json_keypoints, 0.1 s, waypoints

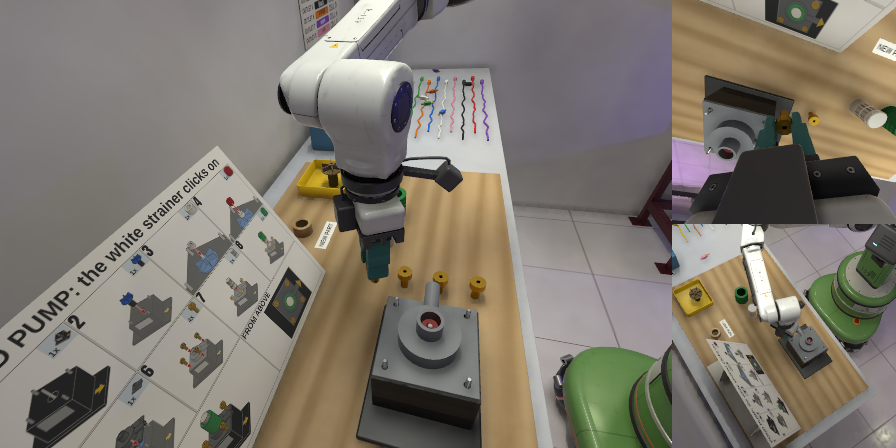R 742 119 153, 0 -1 -100, 40 -92 1, 23. Base. Camera 691 446 494, 23 -74 -63, -97 -21 -10
{"arm": {"points": [741.0, 119.7, 272.7, 732.9, 138.8, 152.5, 750.1, 99.2, 152.8]}, "base": [0.0, 0.0, 0.000]}

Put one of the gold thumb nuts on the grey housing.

{"arm": {"points": [731.1, 166.0, 289.0, 722.1, 179.1, 169.1, 739.7, 153.4, 169.0]}, "base": [-0.1, 0.0, 0.000]}
